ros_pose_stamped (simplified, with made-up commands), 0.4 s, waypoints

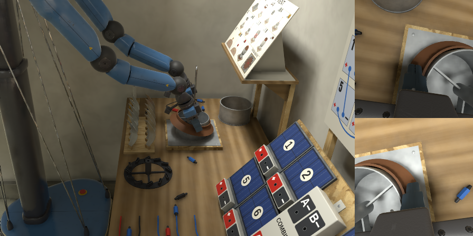R 664 -100 95, 44 0 -90, -1 -100 0, 0. L 667 86 96, 44 0 -90, -1 -100 -1, 0. Base. Camera 447 -1427 893, 8 87 -49, 100 -7 4
right_pose: {position: {x: 0.6641, y: -0.0996, z: 0.0947}, orientation: {x: 0.974, y: -0.004, z: 0.228, w: 0.001}}
right_gripper: {position: 0.0000}
left_pose: {position: {x: 0.6668, y: 0.0857, z: 0.0956}, orientation: {x: -0.974, y: 0.005, z: -0.226, w: 0.002}}
left_gripper: {position: 0.0000}
base: {forward: 0.0000, left: 0.0000, turn_left: 0.000}

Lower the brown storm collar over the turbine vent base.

right_pose: {position: {x: 0.6615, y: -0.1018, z: 0.0923}, orientation: {x: 0.988, y: -0.005, z: 0.155, w: 0.002}}
left_pose: {position: {x: 0.6642, y: 0.0846, z: 0.0929}, orientation: {x: -0.988, y: 0.004, z: -0.154, w: -0.004}}
left_gripper: {position: 0.0050}
base: {forward: -0.0009, left: 0.0005, turn_left: 0.000}
